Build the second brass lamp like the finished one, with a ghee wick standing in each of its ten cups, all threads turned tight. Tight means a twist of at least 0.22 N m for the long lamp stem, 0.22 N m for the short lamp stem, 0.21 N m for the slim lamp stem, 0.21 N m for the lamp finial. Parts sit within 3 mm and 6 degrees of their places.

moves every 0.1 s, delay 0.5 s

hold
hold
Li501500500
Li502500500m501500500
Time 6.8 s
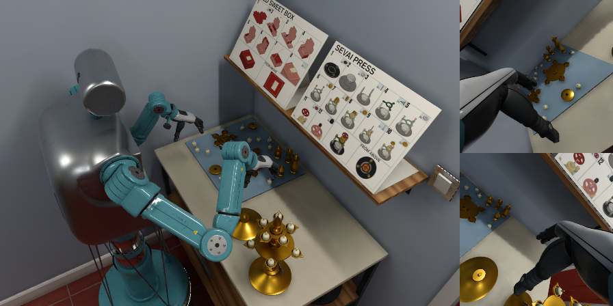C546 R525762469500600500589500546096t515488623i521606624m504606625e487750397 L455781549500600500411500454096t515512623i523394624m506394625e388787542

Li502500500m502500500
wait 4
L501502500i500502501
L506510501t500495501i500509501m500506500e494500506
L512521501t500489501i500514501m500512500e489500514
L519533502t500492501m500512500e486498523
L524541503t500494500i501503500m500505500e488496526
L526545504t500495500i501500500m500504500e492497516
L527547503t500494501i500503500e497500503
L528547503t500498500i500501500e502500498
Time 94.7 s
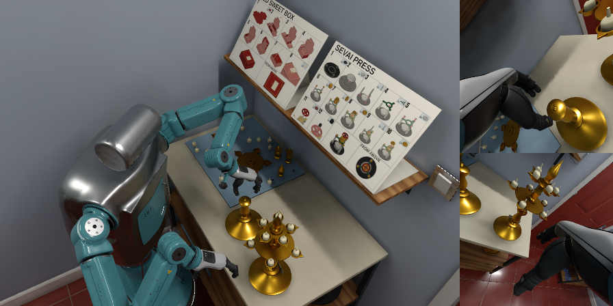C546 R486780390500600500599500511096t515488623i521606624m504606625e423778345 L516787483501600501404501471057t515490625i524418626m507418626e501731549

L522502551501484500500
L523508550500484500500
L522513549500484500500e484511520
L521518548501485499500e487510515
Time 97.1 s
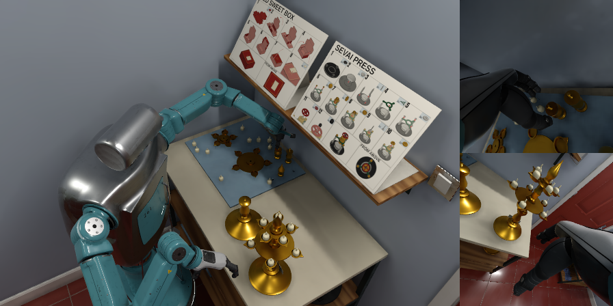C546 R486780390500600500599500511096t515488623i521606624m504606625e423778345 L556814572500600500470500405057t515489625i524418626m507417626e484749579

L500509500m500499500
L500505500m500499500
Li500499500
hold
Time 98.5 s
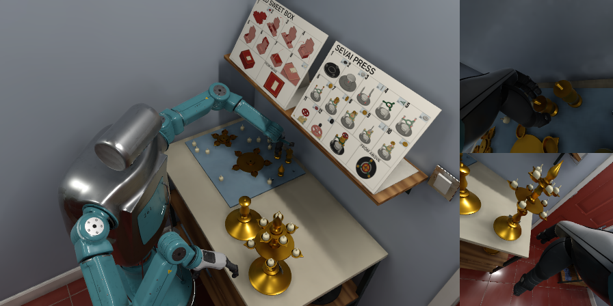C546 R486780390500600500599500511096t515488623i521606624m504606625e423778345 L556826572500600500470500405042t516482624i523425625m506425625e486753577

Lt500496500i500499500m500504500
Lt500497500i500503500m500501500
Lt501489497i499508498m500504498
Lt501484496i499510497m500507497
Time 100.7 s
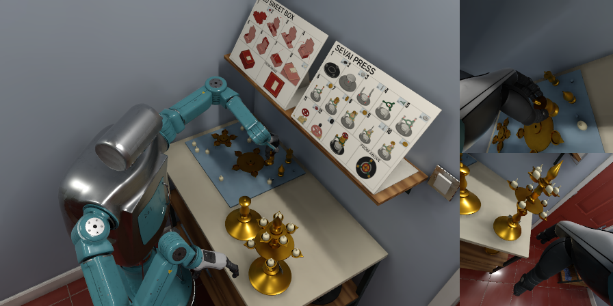C546 R486780390500600500599500511096t515488623i521606624m504606625e423778345 L541803539501600500445501417026t515475624i524433625m506434625e486745577

L479480454500511501500e514474469
L479480454500511501500e511466466
L479480454500511500500e507462464
L479480454499511500500e504465462
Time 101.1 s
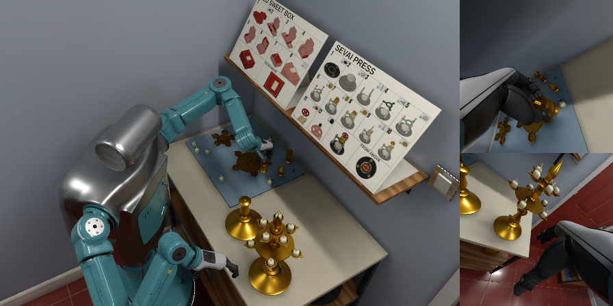C546 R486781390500600500599500511096t515488623i521606624m504606625e424778345 L532795519501600500433501426026t515475624i524433625m506434625e492740569

L479480454499511501500e504474462
L481483457500510501500e504481465
L483488462500509500500e503487467
L487495471499507500500e503494476
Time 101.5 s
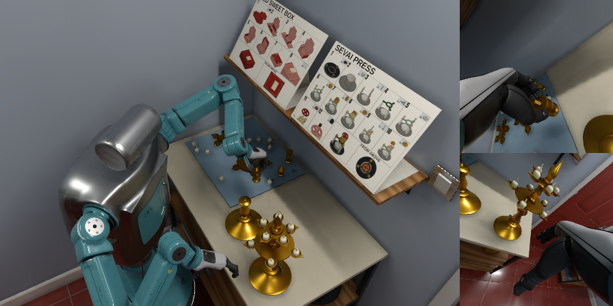C546 R486781390500600500599500511096t515488623i521606624m504606625e424778345 L523787499501600501421501438026t515475624i524433625m506434625e497727555

L492503483e503499486
L496506493500502501500
L499504498500501500500
hold
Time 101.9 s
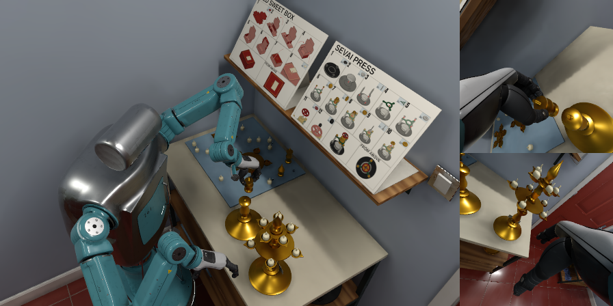C546 R486781390500600500599500511096t515488623i521606624m504606625e424778345 L515781481500600501413501451026t515475624i524433625m506434625e498718539

hold
hold
L501499500
L501501500
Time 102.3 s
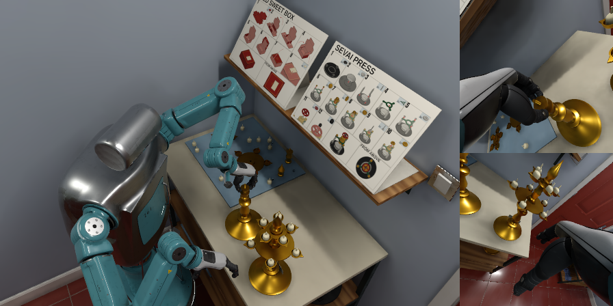C546 R486781390500600500599500511096t515488623i521606624m504606625e423778345 L512782476500600500411500454026t515475624i524433625m506434625e499718535

L501502500501500500500
L501504501
L500505500
L499505500
L500503500
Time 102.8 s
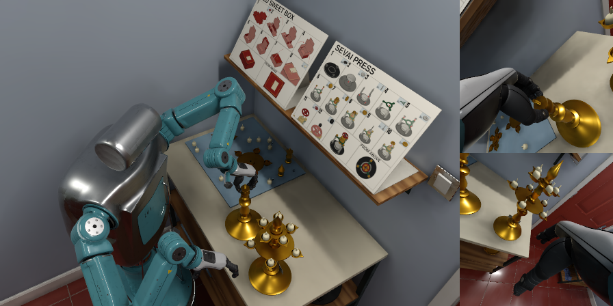C546 R486780390500600500599500511096t515488623i521606624m504606625e423778345 L513783476500600500411500454026t515475624i524433625m506434625e499718535

L500501500
hold
hold
L500499500500504500500t502479494
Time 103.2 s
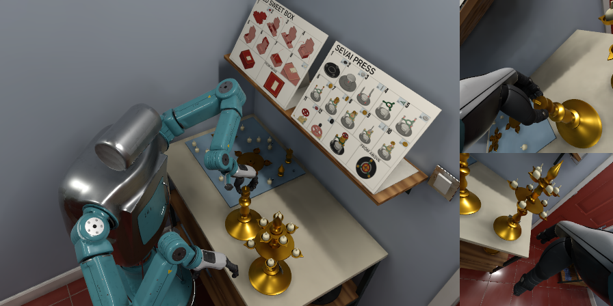C546 R486781390500600500599500511096t515488623i521606624m504606625e423778345 L513785477500600501411500454026t515475624i524433625m506434625e500719534

L500499500500511500500t502481495i498510497m500508497
L500499500499528500500t502483495m500507497
L500499500499543501500t501484496i499509498e492509544
L499499500499551500500t501485496
L499500500500552500500t501486497i499508498m500506498
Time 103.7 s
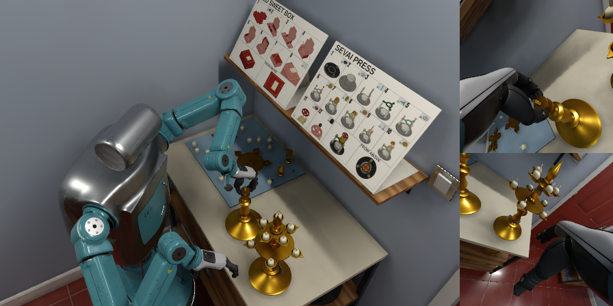C546 R486781390500600500599500511096t515488623i521606624m504606625e423778345 L513785477500600501411500455026t515475624i524433625m506434625e500719535

L499500500500552500500e482520548
L499500500500552500500t500487497
L499499500499550500500
L499500500499547501500
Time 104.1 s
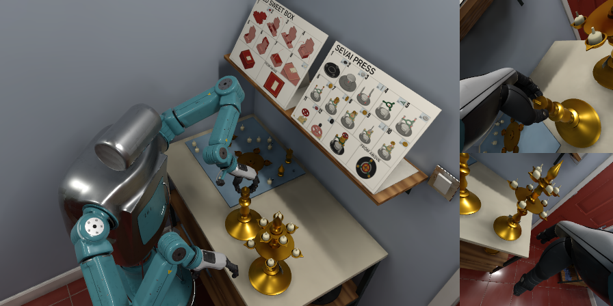C546 R486780390500600500599500511096t515488623i521606624m504606625e423778345 L513785477499600500400499499027t515475624i524433625m506434625e497723551

L500500500500545501500t501488497
L500500500500544500500
L500500500500545500500
L499500500500547500500
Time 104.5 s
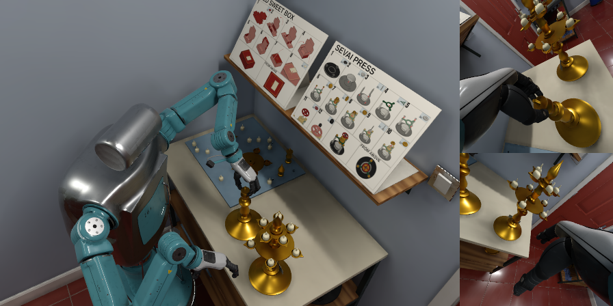C546 R486781390500600500599500511096t515488623i521606624m504606625e423778345 L513785477500600501427500569027t515475624i523433626m506433625e491732568

L499500500500549500500
L499500500500551500500
L499500500500553500500
L500500500500553500500
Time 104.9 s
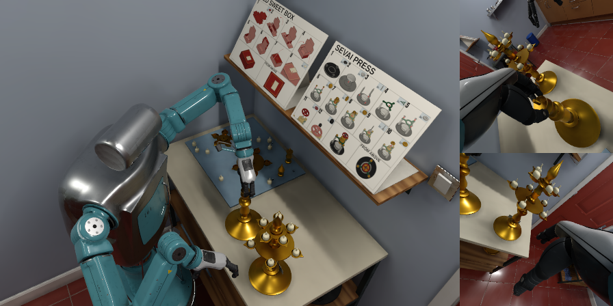C546 R486780390500600500599500511096t515488623i521606624m504606625e423778345 L513785477500600500484500599027t515475624i523433626m506433625e492738569

L500500501500552500500e518501456
L499500501500552499500e514495456
L500500500500552499500t499488497m501505498e511494455
L500500500501552499500
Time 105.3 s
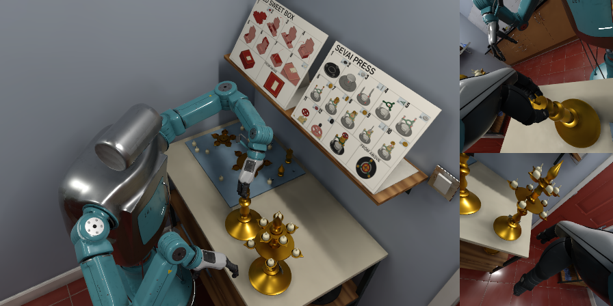C546 R486781390500600500599500511096t515488623i521606624m504606625e423778345 L513785476500600500554500584027t515475624i523433625m506433625e500742556

L500499500501546499500e504494465
L500499500501527500500
hold
hold
